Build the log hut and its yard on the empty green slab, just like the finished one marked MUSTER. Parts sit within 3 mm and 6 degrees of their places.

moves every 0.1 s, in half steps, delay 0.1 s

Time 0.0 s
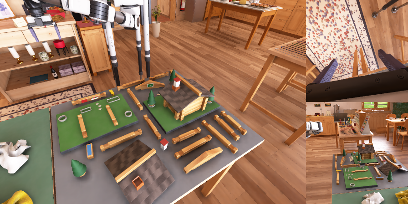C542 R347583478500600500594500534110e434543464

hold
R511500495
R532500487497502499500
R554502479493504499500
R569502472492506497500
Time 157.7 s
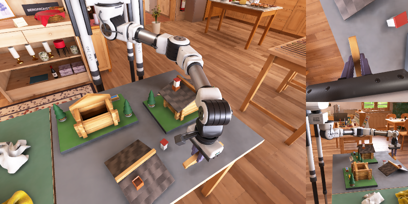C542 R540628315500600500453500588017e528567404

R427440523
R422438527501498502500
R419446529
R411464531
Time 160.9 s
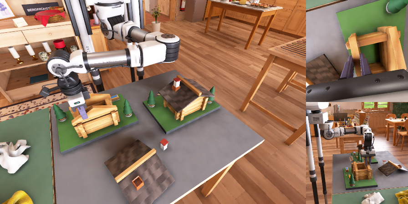C542 R433615351501600500452501588017e515559387

R502508499
hold
hold
hold
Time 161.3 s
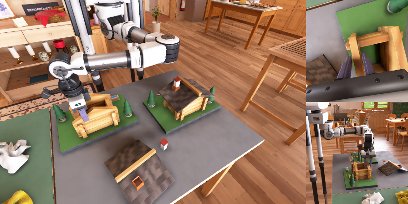C542 R433616351501600500452501588030e515560387

hold
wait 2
R500460500
R502424499
R511424490500498500500
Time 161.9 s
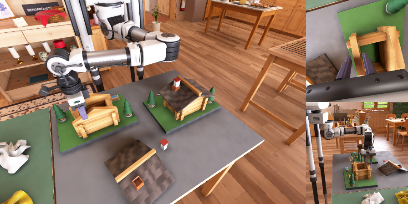C542 R433610351501600499452501588030e515558387

R526446479500496500497
R549470459500494500500
R570492446500494500500
R578512440500492500500
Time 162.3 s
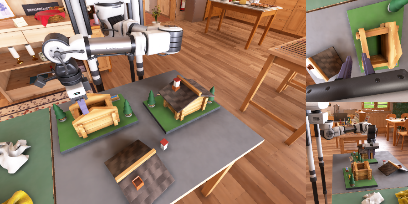C542 R441600345501600500449501586027e517552390

R579526437500492500500
R579532437500492500500e513526514
R576536440499492498500
R577540442499494498500
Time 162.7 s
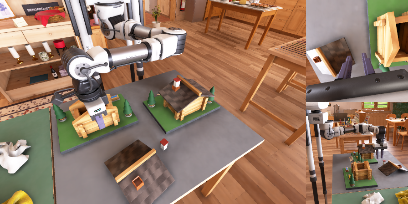C542 R458606332500600501444500583027e521555394

R576542440499494498500
R574542441498492501500
R572542442498492501500
R570540446499494498500
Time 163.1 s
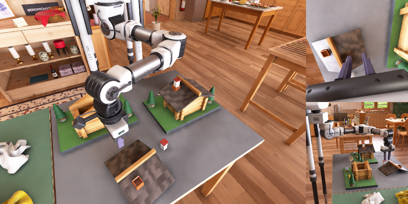C542 R474615319500600501439499580027e522560395

R562538449499494498500
R549532459
R535522471497496499500
R517510485
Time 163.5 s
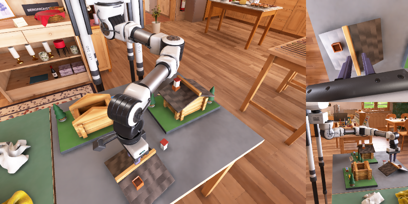C542 R487622310500600501436499577027e521563393

R506504495
R500500500500500500500
hold
R500502500
R499516498
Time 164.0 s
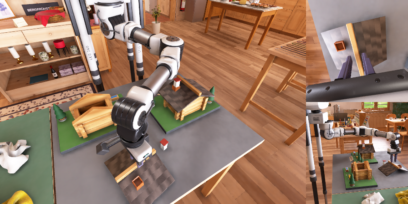C542 R488623309500600500436500577027e520563393

R497532499
R497534499
R500526500
R500514500
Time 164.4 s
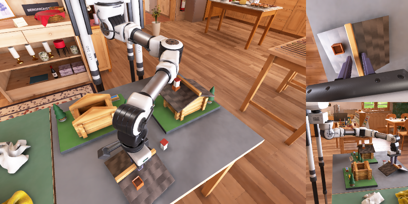C542 R488629308500600500436500577027e520566392

hold
hold
R500500500500500500473
hold
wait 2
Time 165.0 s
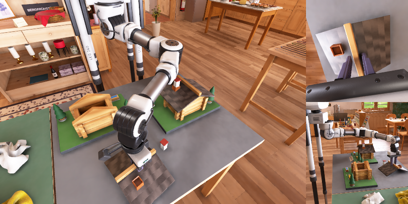C542 R488630308500600500436500577027e519567392

hold
hold
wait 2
R500472500
R499442503500502500500
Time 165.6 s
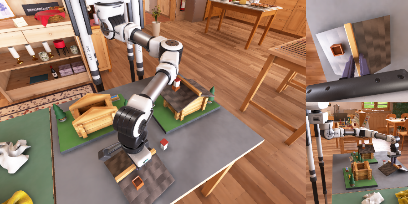C542 R488630308500600500436500577014e519567392

R492432511500510500500
R480434523500520500500
R470426531500528500500e512472512
R467414538500532500500
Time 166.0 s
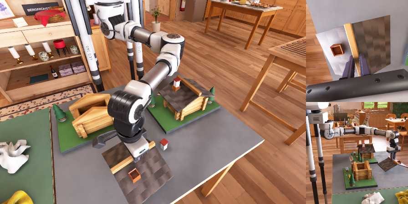C542 R486617311500600500442500581014e521560394

R464410541500534500500
R462408542500534500500
R462410542502536499500
R460416543503538501500e501444513
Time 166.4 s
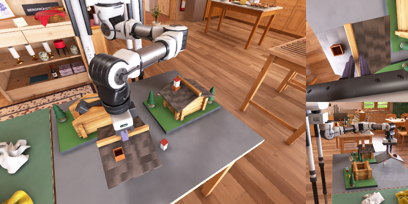C542 R478599319501600499464501593014e523552397

R450442554501548502500e504446518
R439470568500558500500
R432494576502564499500
R431510579503564501500
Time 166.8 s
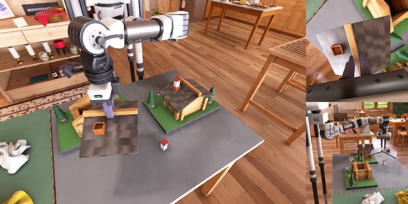C542 R467586331501600499499501600014e524542400

R431518579501566502500
R431520579500566500500
R430522577502566499500
R432524576503564501500
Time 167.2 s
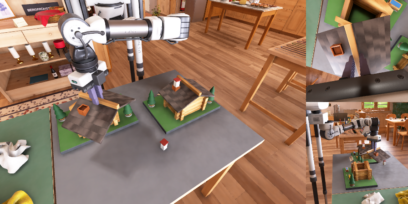C542 R453589348501600499547500589014e525545400

R437530569501558502500
R446534560500552500500
R458532548500540500500
R470526534501528502500
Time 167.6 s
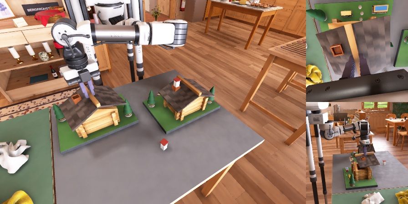C542 R439596363502600499580499560014e522549395

R484514518501514502500
hold
hold
hold
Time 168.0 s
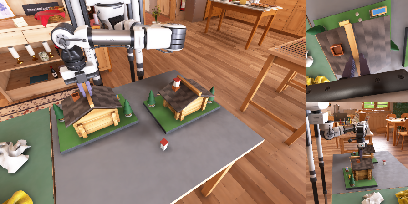C542 R435600367501600499587500549014e521551393

R500510500
R502520499
R501522497499502498500
R499520498
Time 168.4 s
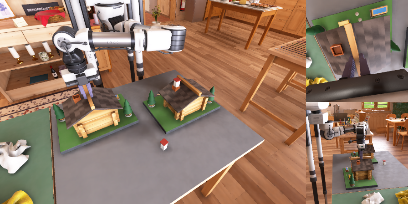C542 R435603367501600499587500549014e521552394

R498516501500500500500
R500514500500500500513
R501508502500500500500
hold
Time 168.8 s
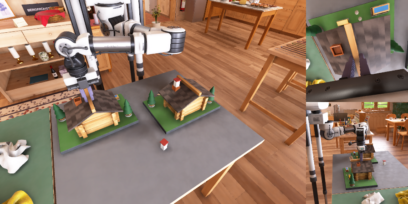C542 R435606367501600499588499548014e521554393

R500502500
hold
hold
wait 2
R500472500
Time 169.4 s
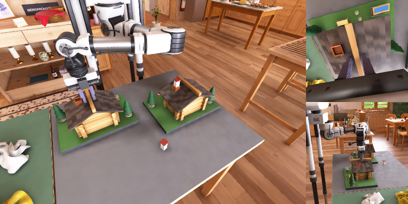C542 R435606367501600499587499549027e521554393

R504446498
R522444490500498500500
R545458479500496500511
R574478465500494500500e538506548
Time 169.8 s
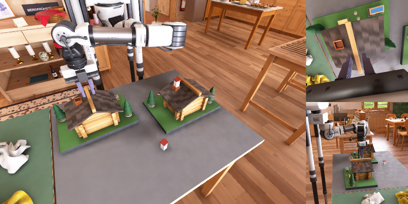C542 R439596366501600499587499549027e521550395

R593496459500492500500e543514559
R600508458500490500500e543490568
R598518459500490500500e533484562
R595534458500492500500e529506553
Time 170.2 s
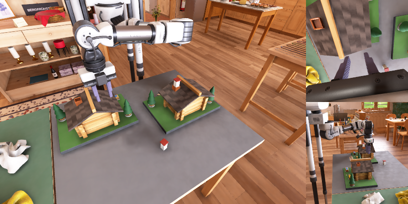C542 R458596357501600499584500555038e530550407

R592548460500492500500e525530544
R590552460500492500500e519532535
R588554461499492498500
R588556461499492498500
